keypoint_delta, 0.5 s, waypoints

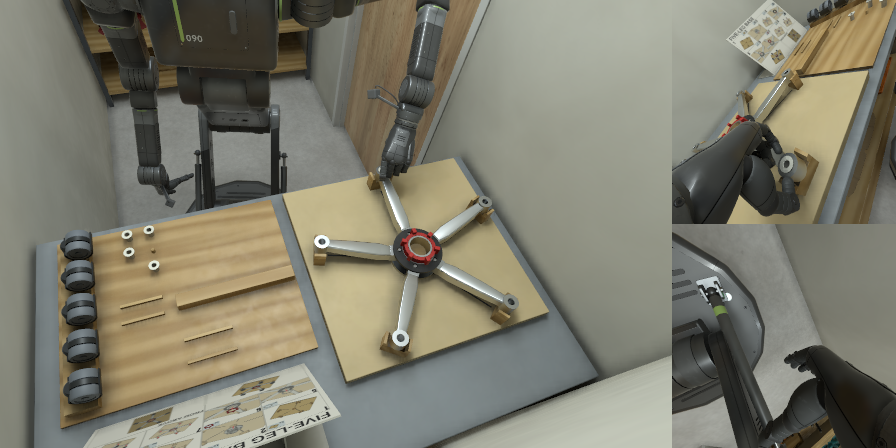R -431 1288 970, 50 54 68, -69 72 -7, 96, tips 15 -12 123, 21 106 124, 4 106 125, -12 107 122, -28 104 102. L 226 872 737, -3 100 -5, 27 5 96, 22, tips 16 -21 107, 17 -71 107, 6 -43 73, -10 -40 63, -22 -40 58. Base. Camera 1776, 9 84 54, 99 -11 0

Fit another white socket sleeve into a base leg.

R500500500500500500500500500t500500500i500500500m500500500r500500500l500500500 L493473495502500505500499496t500501500i500498500m500500501r500500503l500500501 B500500500
